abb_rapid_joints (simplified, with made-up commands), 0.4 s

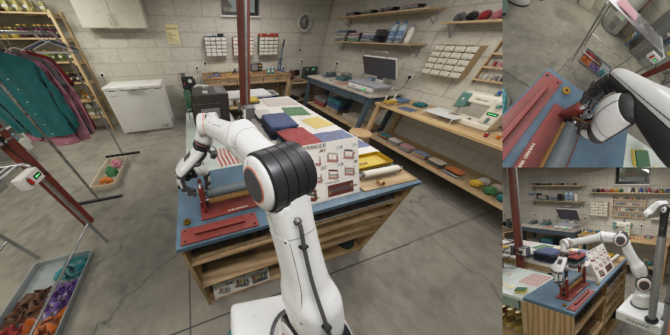R joints -20 24 80 3 85 -111, 579 284 143, 2 -18 -98, -15 97 -18, 39, tips 21 37 176, 34 96 178, 9 97 178, -14 57 93, -30 56 84. Torso joints 457. Base. Camera 27 144 676, 77 -13 -62, -16 -99 0
MoveAbsJ [-20.1,24.5,80.4,2.9,85.3,-111.2], v10, fine, tool0;
g_MoveTo 38.9;
Set_thumb [20.9,36.6,176.4];
Set_index [34.1,96.5,178.2];
Set_middle [8.6,97.0,178.0];
Set_ring [-14.0,56.7,93.4];
Set_little [-30.4,55.6,84.1];
Set_torso [456.7];
Set_base [0.0,0.0,0.0];

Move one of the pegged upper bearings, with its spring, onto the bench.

MoveAbsJ [-20.0,24.3,81.1,3.4,84.4,-111.3], v10, fine, tool0;
g_MoveTo 34.7;
Set_thumb [20.9,39.6,176.4];
Set_index [34.2,93.5,178.2];
Set_middle [8.6,94.0,178.0];
Set_ring [-14.1,56.2,93.0];
Set_little [-30.0,55.6,84.1];
Set_base [0.0,-0.1,0.0];
